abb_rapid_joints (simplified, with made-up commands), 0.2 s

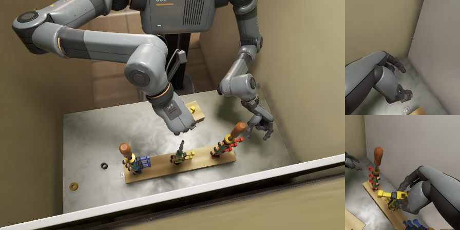R joints 78 65 -56 117 87 -69 49, 547 -40 389, -18 15 -97, 88 46 -10, 5, tips 16 30 123, 25 60 125, 6 45 64, -14 42 57. L joints 1 30 -25 121 -18 -91 132, 543 279 167, 66 -16 -73, -9 -99 14, 29, tips 17 -15 123, 26 -78 125, 6 -43 75, -13 -40 66. Torso joints 614. Camera 770 -117 949, -40 8 -91, 10 99 4
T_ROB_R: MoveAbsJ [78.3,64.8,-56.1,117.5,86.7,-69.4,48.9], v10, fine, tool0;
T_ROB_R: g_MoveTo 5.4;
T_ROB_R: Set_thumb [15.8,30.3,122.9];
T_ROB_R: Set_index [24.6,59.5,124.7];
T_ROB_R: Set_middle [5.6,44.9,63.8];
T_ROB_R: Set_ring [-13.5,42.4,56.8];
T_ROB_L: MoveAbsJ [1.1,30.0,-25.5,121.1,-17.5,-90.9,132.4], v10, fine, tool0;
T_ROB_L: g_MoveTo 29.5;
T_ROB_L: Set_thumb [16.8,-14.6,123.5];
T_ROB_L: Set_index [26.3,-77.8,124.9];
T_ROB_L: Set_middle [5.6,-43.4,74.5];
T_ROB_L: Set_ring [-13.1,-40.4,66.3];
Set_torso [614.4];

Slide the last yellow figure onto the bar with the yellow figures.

T_ROB_R: MoveAbsJ [78.9,65.3,-57.6,117.7,81.5,-71.0,58.0], v100, fine, tool0;
T_ROB_R: g_MoveTo 0.0;
T_ROB_R: Set_thumb [20.8,44.3,118.9];
T_ROB_R: Set_index [23.7,44.9,119.5];
T_ROB_R: Set_middle [5.6,45.0,63.8];
T_ROB_R: Set_ring [-13.3,41.6,57.3];
T_ROB_L: Set_thumb [16.9,-14.7,123.5];
T_ROB_L: Set_index [26.3,-77.6,124.9];
T_ROB_L: Set_middle [5.6,-43.7,74.3];
T_ROB_L: Set_ring [-13.2,-40.3,66.3];
